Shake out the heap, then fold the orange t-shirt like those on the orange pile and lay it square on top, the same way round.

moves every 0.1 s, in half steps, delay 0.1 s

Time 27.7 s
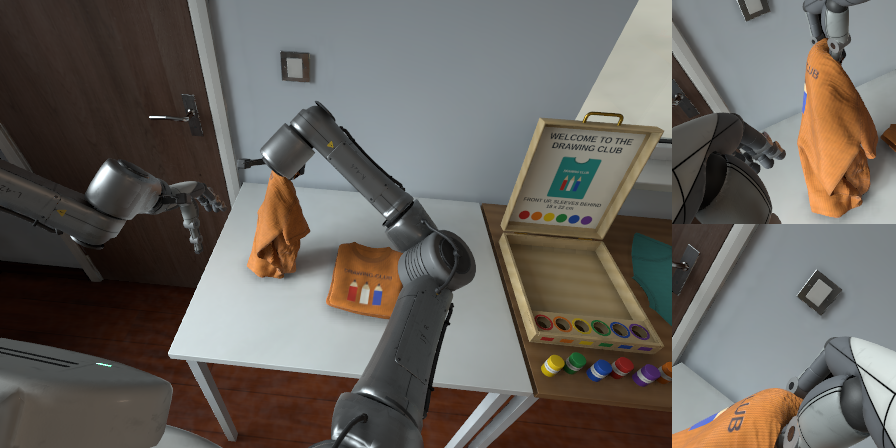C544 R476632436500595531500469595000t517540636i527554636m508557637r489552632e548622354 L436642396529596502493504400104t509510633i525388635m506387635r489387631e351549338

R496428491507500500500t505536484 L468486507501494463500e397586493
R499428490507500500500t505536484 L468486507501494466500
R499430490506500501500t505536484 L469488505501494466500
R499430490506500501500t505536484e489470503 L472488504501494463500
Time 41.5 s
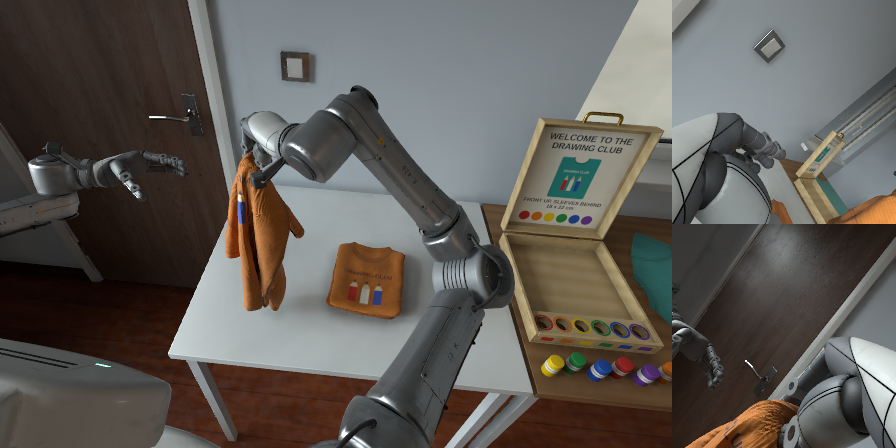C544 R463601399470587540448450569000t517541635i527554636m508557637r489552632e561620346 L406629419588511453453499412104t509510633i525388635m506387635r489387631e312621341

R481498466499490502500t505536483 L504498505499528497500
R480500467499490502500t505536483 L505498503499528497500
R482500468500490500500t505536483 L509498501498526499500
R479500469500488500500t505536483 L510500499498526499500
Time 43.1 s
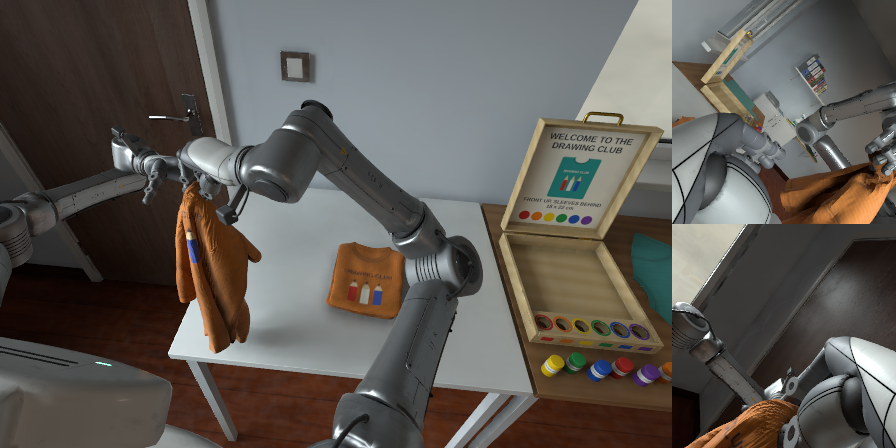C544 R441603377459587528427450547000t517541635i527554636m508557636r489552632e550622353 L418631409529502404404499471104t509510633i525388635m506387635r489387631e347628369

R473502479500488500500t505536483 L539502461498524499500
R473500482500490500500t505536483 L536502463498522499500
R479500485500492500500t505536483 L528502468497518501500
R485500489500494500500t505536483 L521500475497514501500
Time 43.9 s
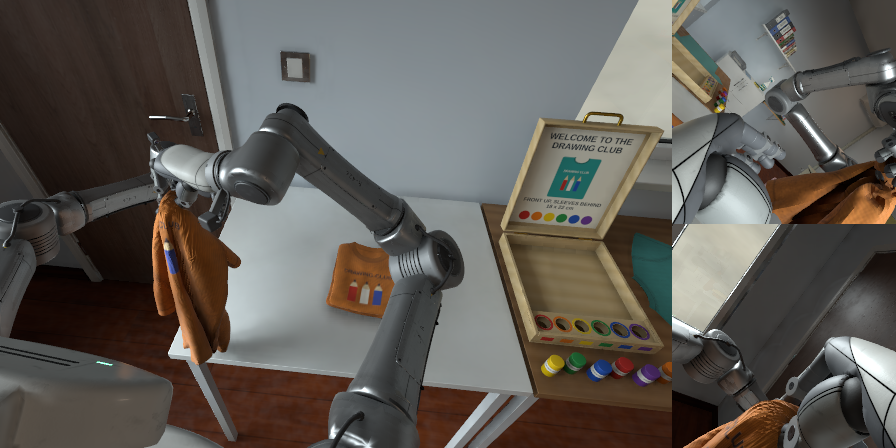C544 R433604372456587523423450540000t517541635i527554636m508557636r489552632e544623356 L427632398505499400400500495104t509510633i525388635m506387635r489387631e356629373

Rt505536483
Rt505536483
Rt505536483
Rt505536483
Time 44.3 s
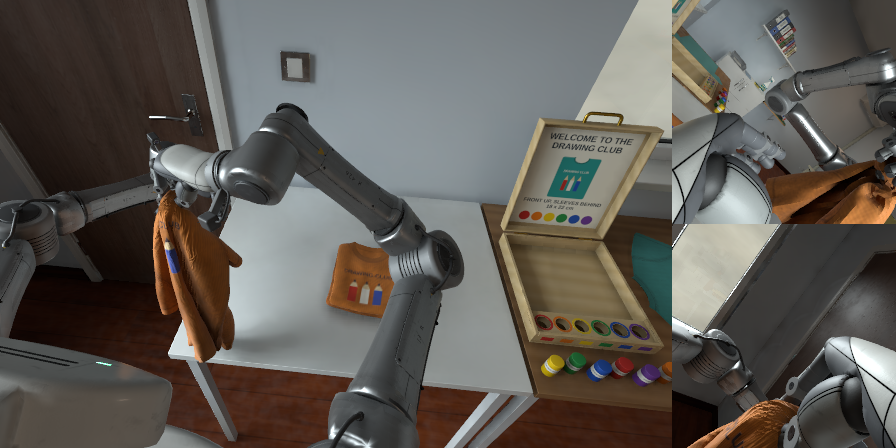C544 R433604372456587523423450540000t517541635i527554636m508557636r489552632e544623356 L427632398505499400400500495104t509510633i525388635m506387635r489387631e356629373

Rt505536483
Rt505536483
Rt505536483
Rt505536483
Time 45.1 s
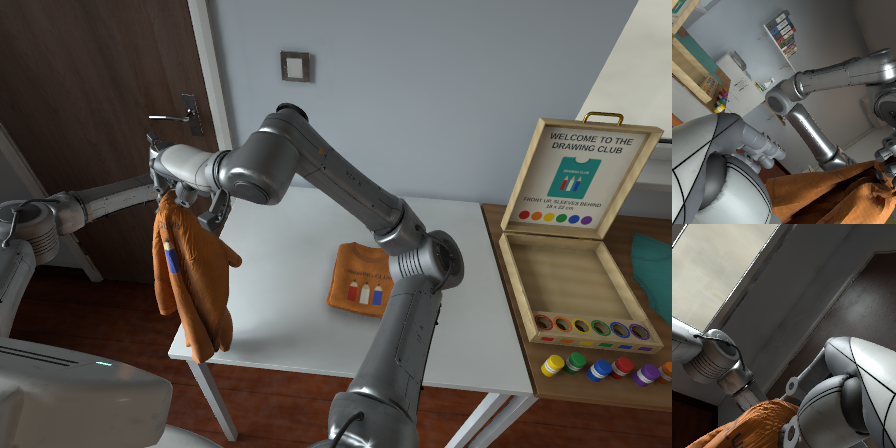C544 R433604372456587523423450540000t517541635i527554636m508557636r489552632e544623356 L427632398505499400400500495104t509510633i525388635m506387635r489387631e356629373

Rt505536483
Rt505536483
Rt505536483
Rt505536483
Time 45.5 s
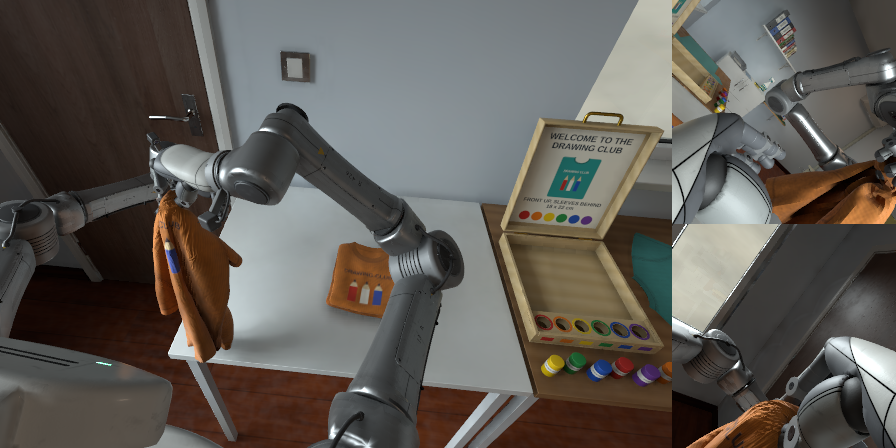C544 R433604372456587523423450540000t517541635i527554636m508557636r489552632e544623356 L427632398505499400400500495104t509510633i525388635m506387635r489387631e356629373

Rt505536483 Lt500498501i500502501m500502500r500502500
Rt505536483 L502498492t501495501i500505501m500506500r500506500
Rt505536483 L503496488501502498500t501492500i500509500m500509500r500509500
Rt505536483 L501496482t502490500i500508499m500510500r500510500
Rt505536483 L502496478500502500500t502490500m500510500r500510500
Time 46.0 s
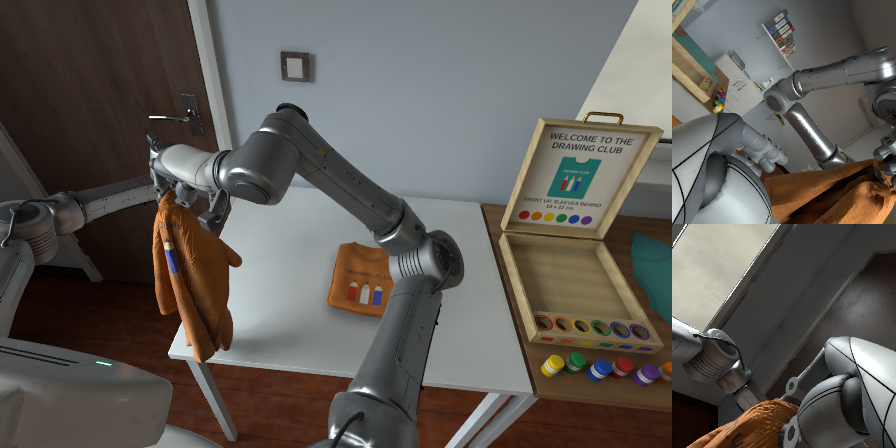C544 R433604372456587523423450540000t517541635i527554636m508557636r489552632e544623356 L427632396504500400400501496088t510501634i525398636m506396635r489396631e355629372

Rt505536483 L502496473t502490500i500505499m500511500r500511500
Rt505536483 L501496470502504501500t502490500i500507500m500511500r500511500
Rt505536483 L501496470502504501500t502489500i500510500m500511500r500511500
Rt505536483 L504496470500504500500t502489500i500511500m500511500r500511500
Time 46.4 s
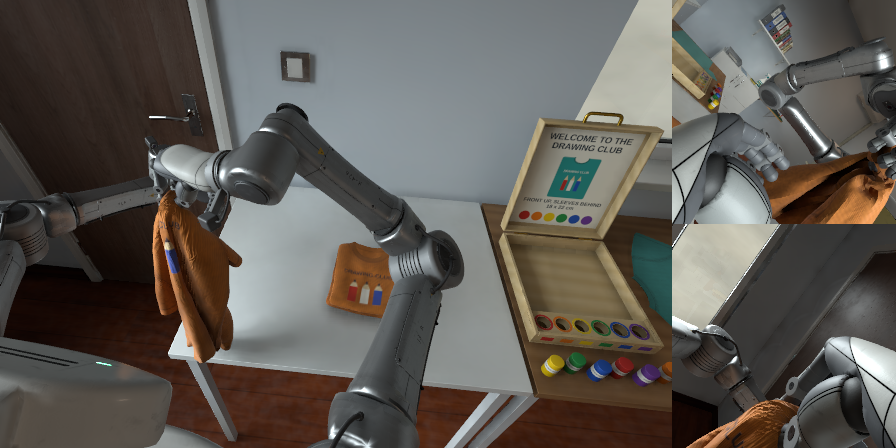C544 R433604372456587523423450540000t517541635i527554636m508557636r489552632e544623356 L427631392503500400400500497068t512490634i525404635m506408635r489408631e352629371

Rt505536483 L504498470t501491500i500511500m500505500r500505500
Rt505536483 L501496470500502500500t500497500i500505500m500505500r500505500
Rt505536483 L501496470500504500500t500498500i500505500
Rt505536483 L503496472i500501500m500502500
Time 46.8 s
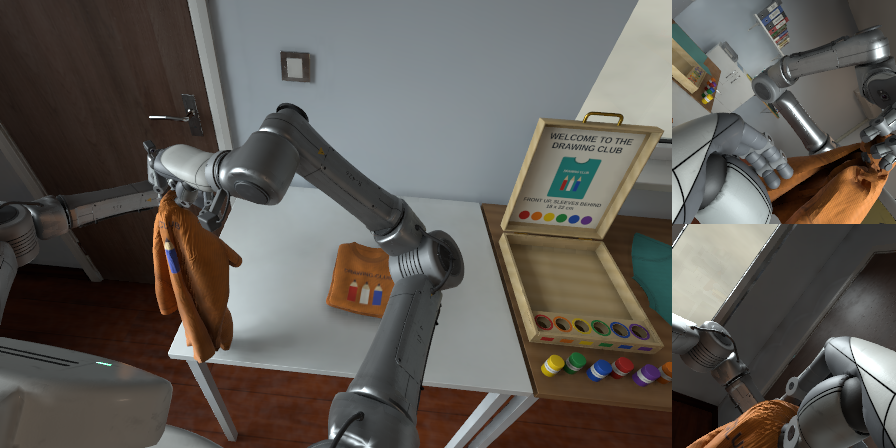C544 R433604372456587523423450540000t517541635i527554636m508557636r489552632e544623356 L427631386500500400400500500048t513481634i525416635m506418635r489417631e348628369

Rt505536483 L502496473500502500500t500491499i500506500m500503500
Rt505536483 L500496477502502501500t500499500i500502500m500501500
Rt505536483 L501496482t500496500i500503500m500502500
Rt505536483 L504498486501502498500t499503500i500499500m500499500
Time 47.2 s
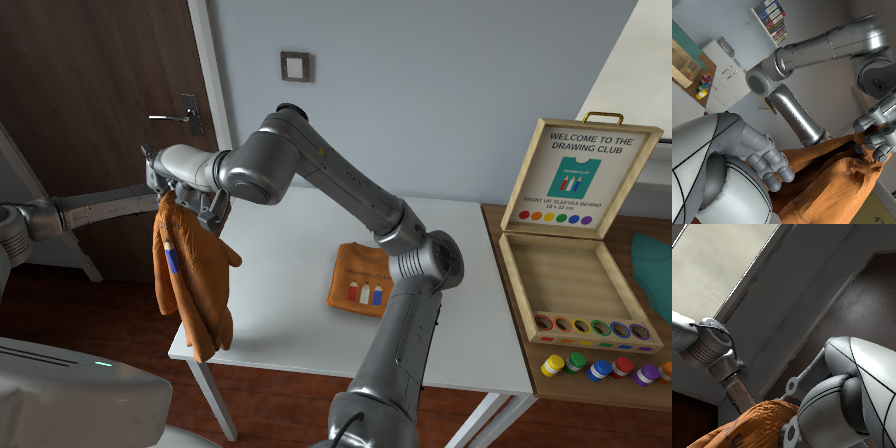C544 R433604372456587523423450540000t517541635i527554636m508557636r489552632e544623356 L427631381498500400400500502041t514477634i525420635m506420635r489418631e345627368

Rt505536483 L502498492
Rt505536483 L502498497500500500500
Rt505536483
Rt505536483 L500498496
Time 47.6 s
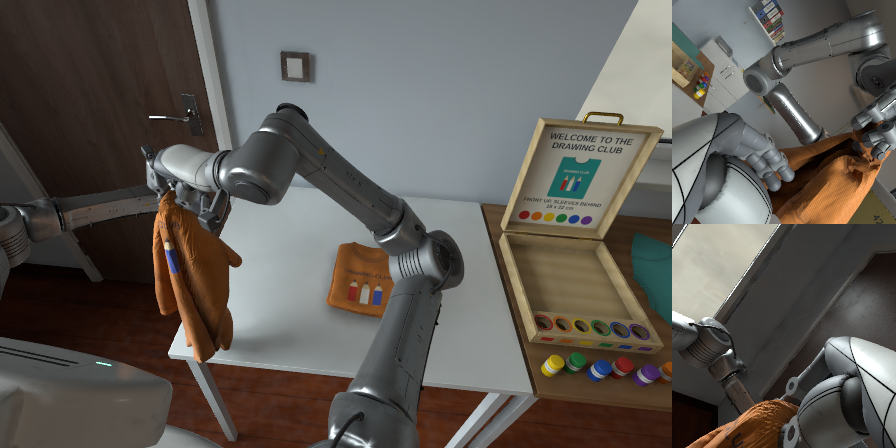C544 R433604372456587523423450540000t517541635i527554636m508557636r489552632e544623356 L427631381498500400400500502044t514479634i525419635m506419635r489418631e345627368

Rt505536483
Rt505536483
Rt505536483 L502498492
Rt505536483 L503498483
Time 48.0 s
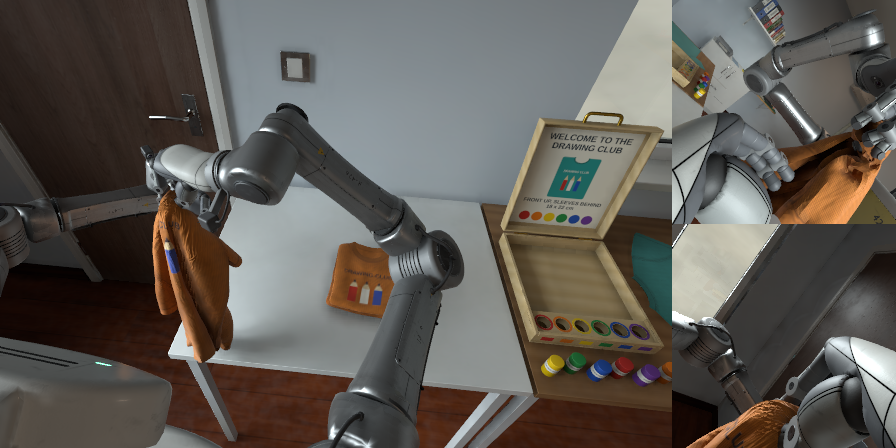C544 R433604372456587523423450540000t517541635i527554636m508557636r489552632e544623356 L427631380498500400400500502044t514479634i525419635m506419635r489418631e345627368

Rt505536483 L502498473
Rt505536483 L500498468
Rt505536483 L500498465
Rt505536483 L501500466
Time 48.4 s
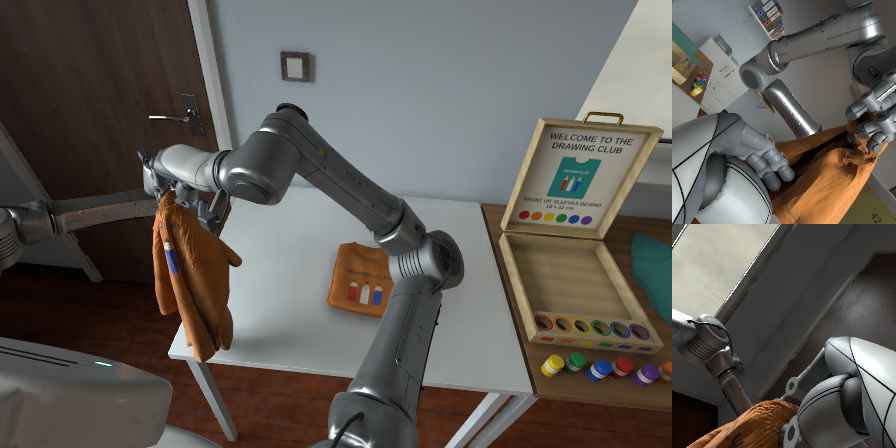C544 R433604372456587523423450540000t517541635i527554636m508557636r489552632e544623356 L427630374498500400400500502044t514479634i525419635m506419635r489418631e341627366

Rt505536483 L500500472
Rt505536483 L500498479499500502500
Rt505536483
Rt505536483
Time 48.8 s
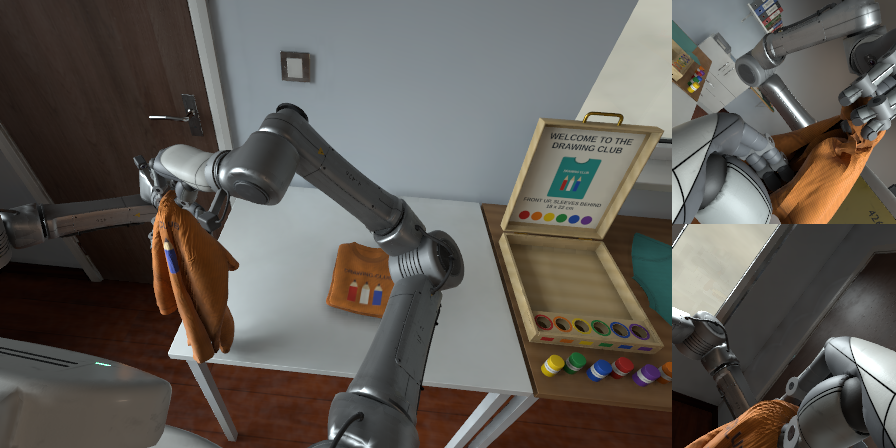C544 R433604372456587523423450540000t517541635i527554636m508557636r489552632e544623356 L427631370498500400400500502044t514479634i525419635m506419635r489418631e339627365

Rt505536483
Rt505536483 L502498497
Rt505536483
Rt505536483 Lt500497500i500503500m500504500r500504500
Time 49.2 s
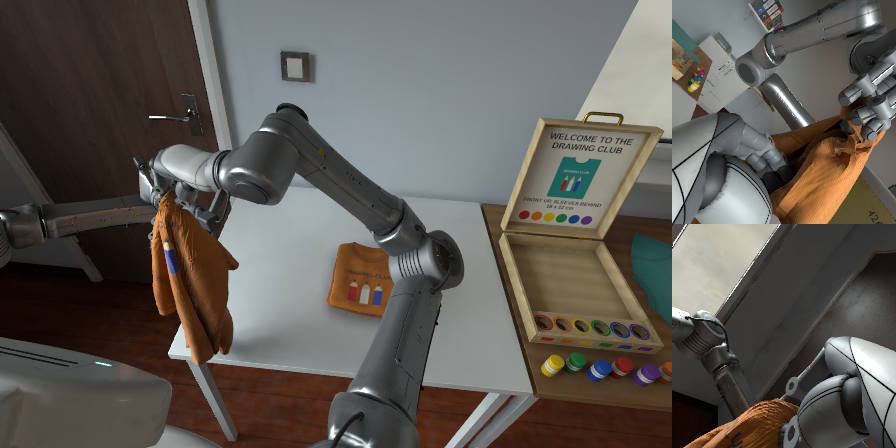C544 R433604372456587523423450540000t517541635i527554636m508557636r489552632e544623356 L427631370498500400400500502044t514479634i525419635m506419635r489418631e339627365

Rt505536483 Lt501496500i500504500m500505500r500505500
Rt505536483 Li500504500m500505500r500505500
Rt505536483 Lt500497500i500504500m500505500r500505500
Rt505536483 Lt500497500i500504500m500505500r500505500
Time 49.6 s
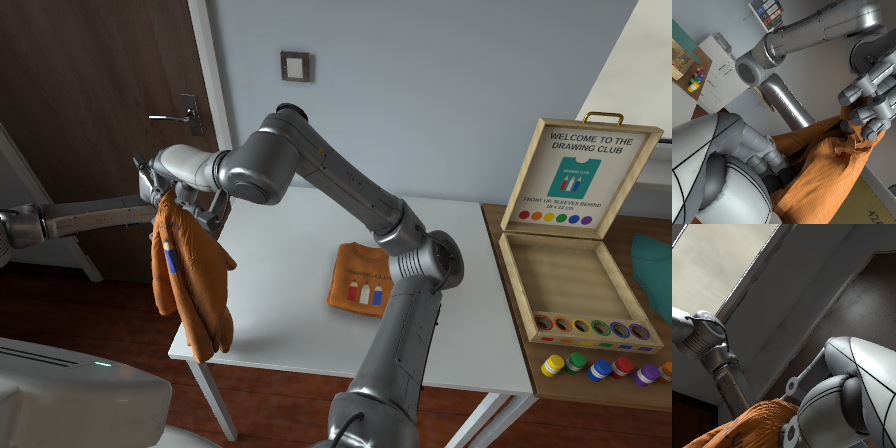C544 R433604372456587523423450540000t517541635i527554636m508557636r489552632e544623356 L427631370498500400400500502036t514476634i525423635m506424635r489423631e339627365

Rt505536483 Li500504500m500505500r500505500
Rt505536483 Lt500497500i500504500m500505500r500505500
Rt505536483 Lt500497500i500504500m500505500r500505500
Rt505536483 Lt500497500i500504500m500505500r500505500
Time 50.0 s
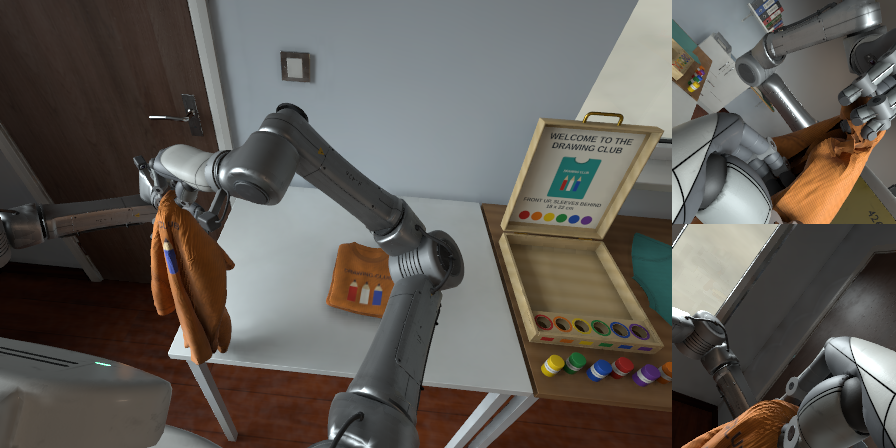C544 R433604372456587523423450540000t517541635i527554636m508557636r489552632e544623356 L427631370498500400400500502026t515472634i525429635m506431635r489430631e339627365

Rt505536483 Lt500497500i500504500m500505500r500505500
Rt505536483 Lt501497500i500504500m500505500r500505500
Rt505536483 Lt501496500i500504500m500505500r500505500
Rt505536483 Li500505500m500505500r500505500
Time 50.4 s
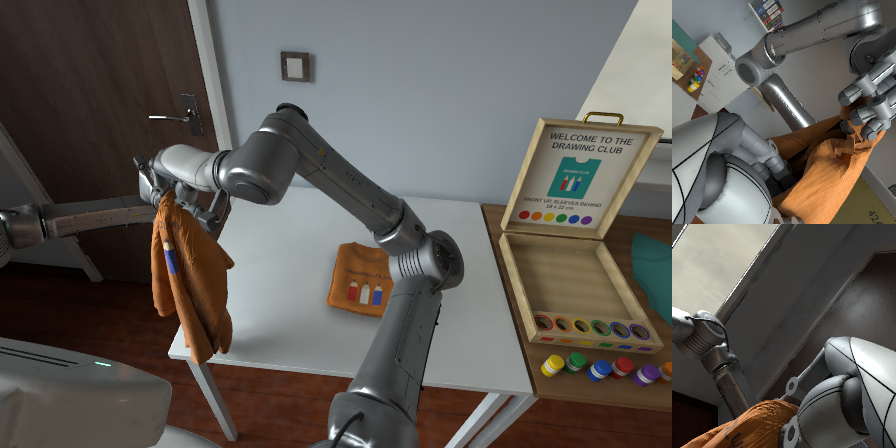C544 R433604372456587523423450540000t517541635i527554636m508557636r489552632e544623356 L427631370498500400400500502018t515469634i525433635m506436636r489436631e339627365

Rt505536483 Lt501496501i500505500m500505500r500505500
Rt505536483 Li500505500m500505500r500505500
Rt505536483 Lt501496500i500505500m500505500r500505500
Rt505536483 Lt501494500i500505500m500506500r500505500
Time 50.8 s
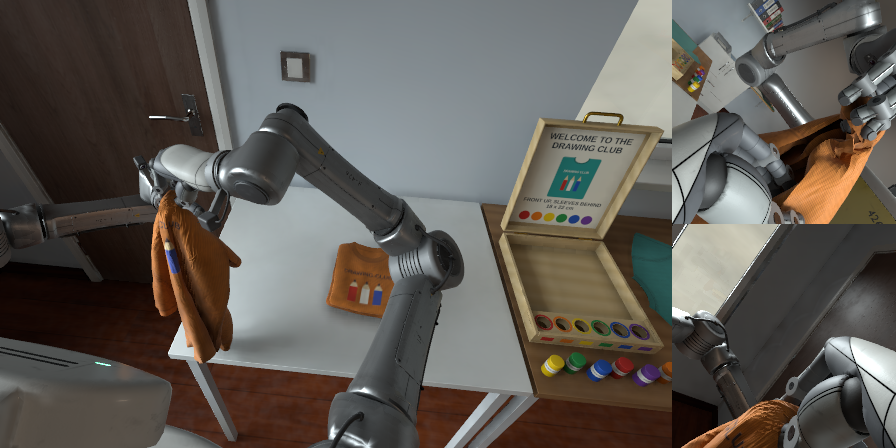C544 R433604372456587523423450540000t517541635i527554636m508557636r489552632e544623356 L427631370498500400400500502008t516465635i525439635m506443636r489442632e339627365

Rt505536483 Lt501494500i500505500m500506500r500505500
Rt505536483 Lt501495500i500505500r500504500
Rt505536483 Lt501494500i500506499
Rt505536483 Lt501492500i500506499
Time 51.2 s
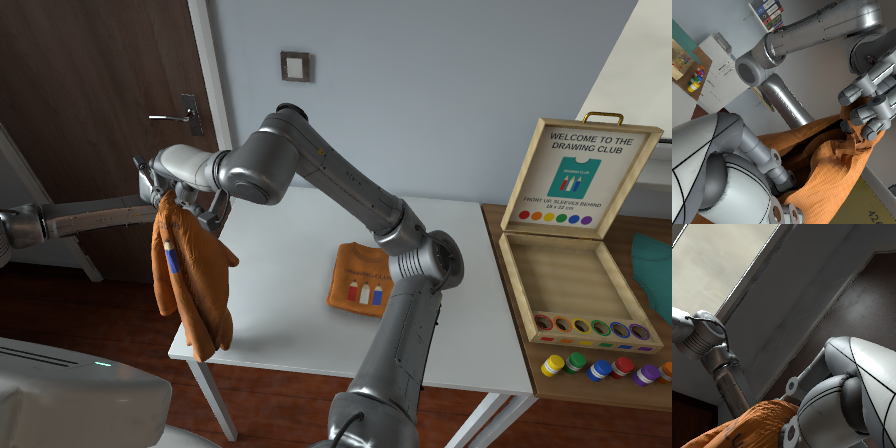C544 R433604372456587523423450540000t517541635i527554636m508557636r489552632e544623356 L427631370498500400400500502000t516462635i525444636m506447637r489448632e339627365

Rt505536483 Lt501494499i500503499
Rt505536483 Lt502483494i497509496m500506496
Rt505536483 Lt504470488i495515493m499510494
Rt505536483 Lt505462483i495519491m499512493
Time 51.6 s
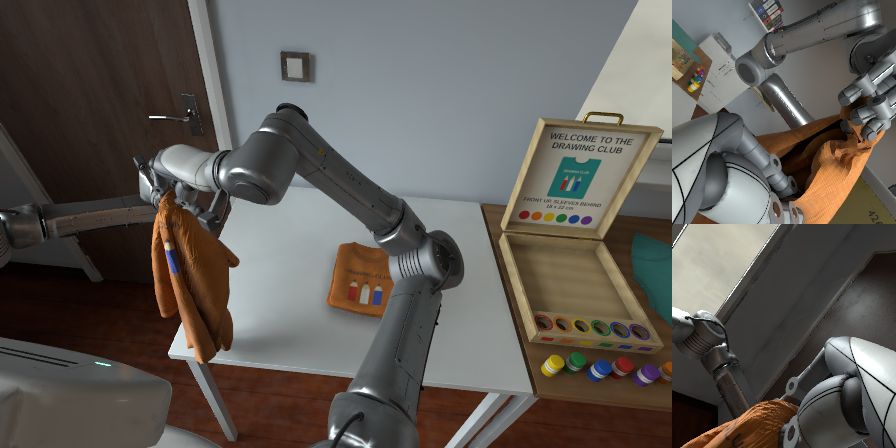C544 R433604372456587523423450540000t517541635i527554636m508557636r489552632e544623356 L427631370498500400400500502000t516462636i524448635m507447637r489448632e339627365

Rt505536483 Lt505462483
Rt505536483 Lt505462483i499519491
Rt505536483 Lt505463483
Rt505536483 Lt505464483
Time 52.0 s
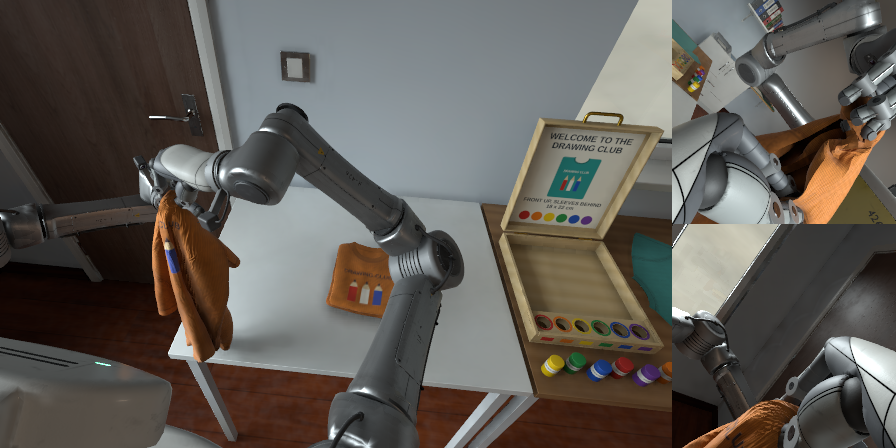C544 R433604372456587523423450540000t517541635i527554636m508557636r489552632e544623356 L427631370498500400400500502000t517460636i525448635m509448636r489448632e339627365

Rt505536483 Lt505464483i495518491
Rt505536483 Lt505464483
Rt505536483 Lt505464483
Rt505536483 Lt505464483
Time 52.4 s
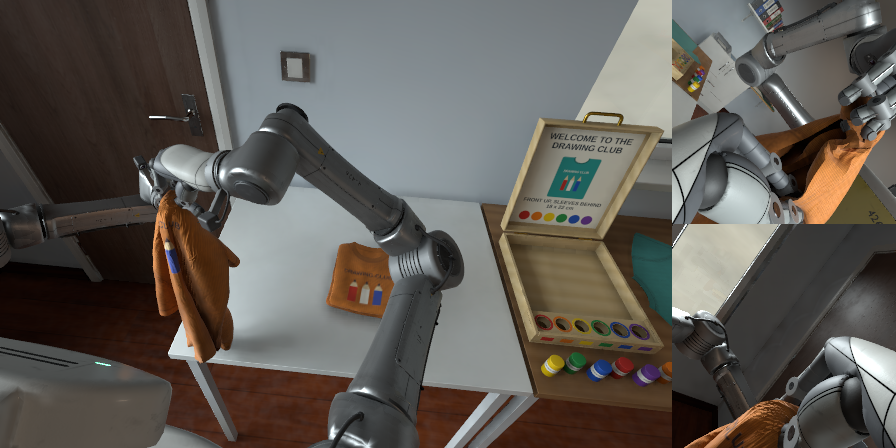C544 R433604372456587523423450540000t517541635i527554636m508557636r489552632e544623356 L427631370498500400400500502000t517460635i525448635m509448636r489448632e339627365

Rt505536483 Lt505464483
Rt505536483 Lt505464483
Rt505536483 Lt505464483
Rt505536483 Lt505464483
Rt505536483 Lt505464483
Rt505536483 Lt505464483
Rt505536483 Lt505464483
Rt505536483 Lt505464483
Rt505536483 Lt505464483
Rt505536483 Lt505464483
R504496500t505536483 L502496501500496500500t505464483
R508494502500504500500t505536483 L503492506503492499500t505464483
R514490508500508500500t505536483 L504486516503486499500t505464483
R520486514500510500500t505536483 L507480523503480502500t505464483
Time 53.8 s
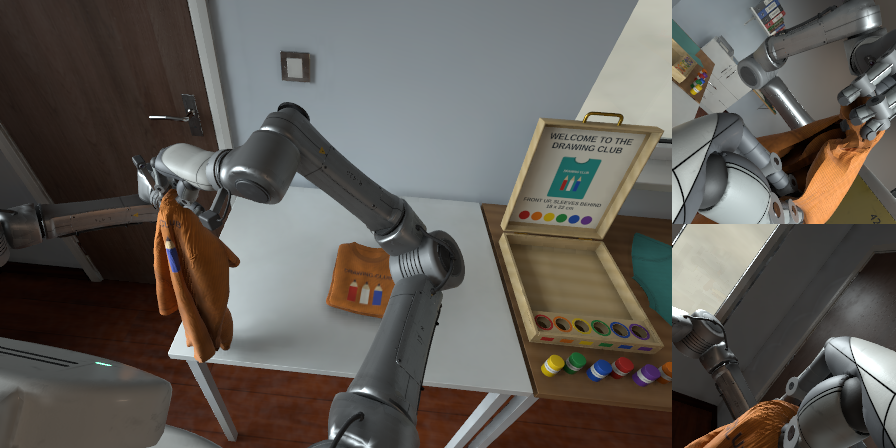C544 R434604373456587524424450541000t517541635i527554636m508557636r489552632e545622355 L428630372502501400400500498000t517460635i525448635m509448636r489448632e338626364

R524482519500514500500t505536483 L508476530503474502500t505464483
R529480522502516501500t505536483e513494494 L509472533503470502500t505464483
R531480523502518501500t505536483e516490493 L509470536504468500500t505464483
R530480524500518500500t505536483e517488491 L509468536504468500500t505464483e481474489
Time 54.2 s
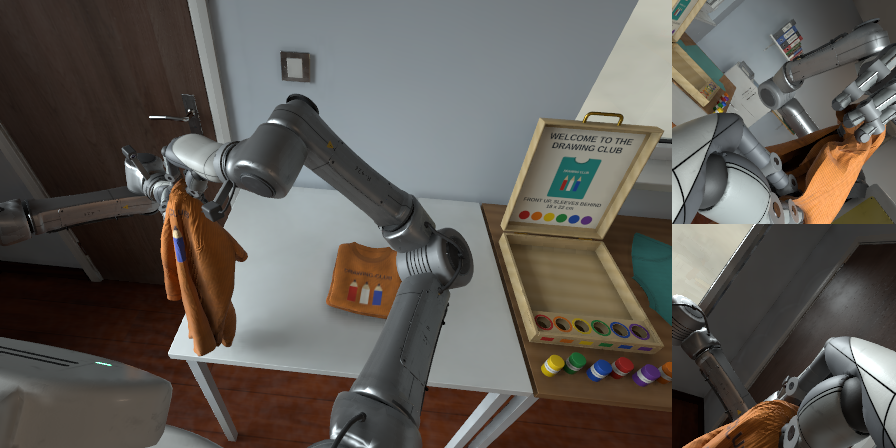C544 R438601377458587528427450547000t517541635i527554636m508557636r489552632e547620354 L430626378517503402402499483000t517460635i525448635m509448636r489448632e335624362

R530480524500518500500t505536483e508488495 L511468537504466500500t505464483e480462486
R530478527500518500500t505536483e513484494 L510468534505466503500t505464483e478464482
R530480524500518500500t505536483 L511468532505466503500t505464484e481476484
R530480524500518500500t505536483 L512468530504466500500t505464484e483484485
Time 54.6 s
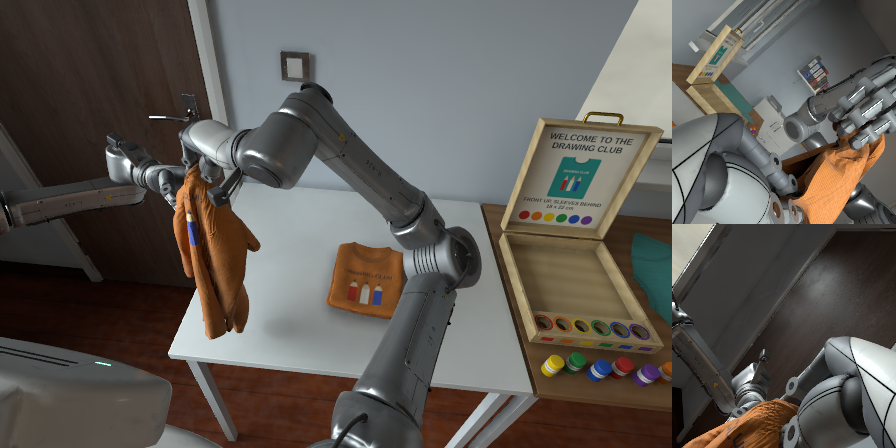C544 R445596384462587533435450557000t517541635i527554636m508557636r489552632e551615352 L433619387542507410409499458000t517460635i525448635m509448636r489448632e329616358

R529480526500518500500t505536483 L512466530503466502500t505464483e482474483
R529482526500518500500t505536483 L512468528502466504500t505464483e482464480
R529482526501520498500t505536483 L512466528502466504500t505464483e483456478
R528480523503520499500t505536483 L512466528504466505500t505464483e488454481
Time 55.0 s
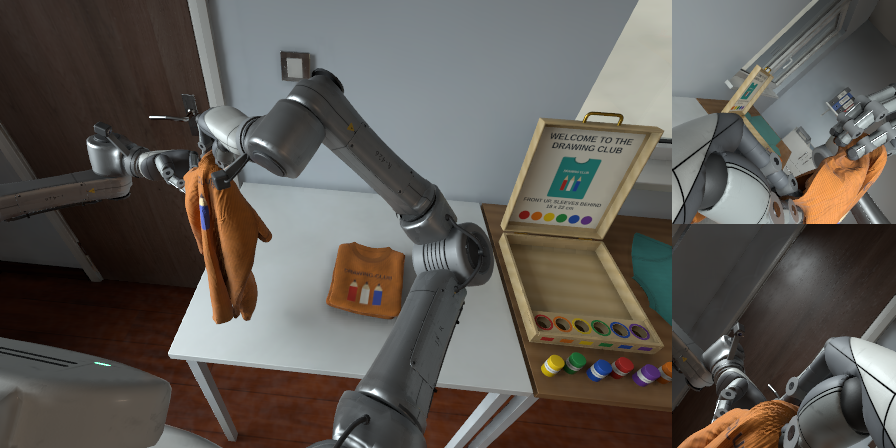C544 R451593390467587537443450565000t517541635i527554636m508557636r489552632e553611351 L436613395562510422422499437000t517459635i525448635m509448636r489448632e325608353

R528480523502518501500t505536483 L513466526503466506500t505464483e491458483
R529480526500518500500t505536483 L514466527501466505500t505464483e492456482
R528480528500518500500t505536483 L515464525502466504500t505464483e494456483
R527482525500518500500t505536483 L515466525504466505500t505464483e496460484
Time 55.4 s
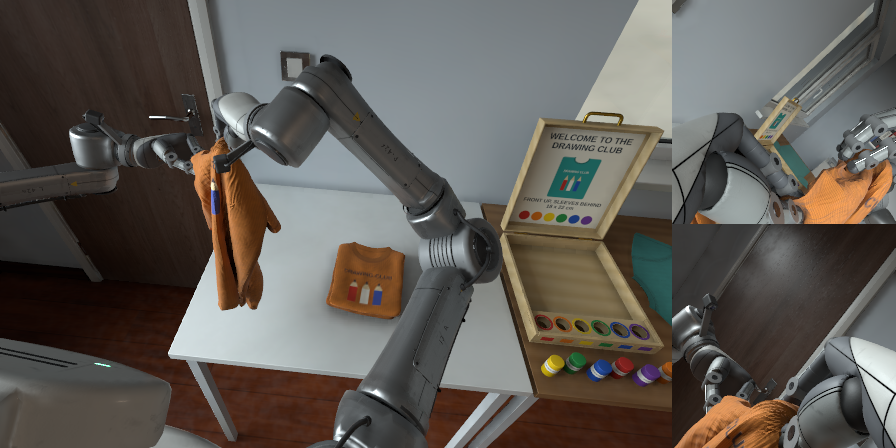C544 R456590395471587541451450571000t517541635i527554636m508557636r489552632e554608350 L438607401576513437437498423000t517459635i525448635m509448636r489448632e323601350

R529482526500518500500t505536483 L515466523503466506500t505464483e499460486
R529482526501518498500t505536483 L517466522503468506500t505464483e503460488
R526482527501518498500t505536483 L517462522501468505500t505464483e504462489
R526482527502520501500t505536483 L517464522501466505500t505464483e507468492
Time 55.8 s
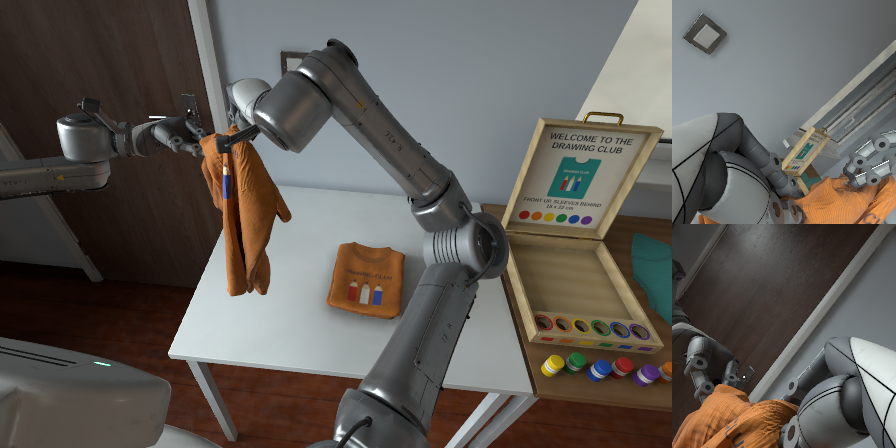C544 R462586402478587545462450578000t517541635i527554636m508557636r489552632e554603349 L442600408589518459459498409000t517459635i525448635m509448636r489448632e322591346

R526480527502518501500t505536483 L517464522503466506500t505464483e508472495
R529482526500518500500t505536483 L517464522503466506500t505464483e510476499
R528482528500518500500t505536483 L518462520504466505500t505464483e511486504
R526482527500520500500t505536483 L519464518504466505500t505464483e515492511
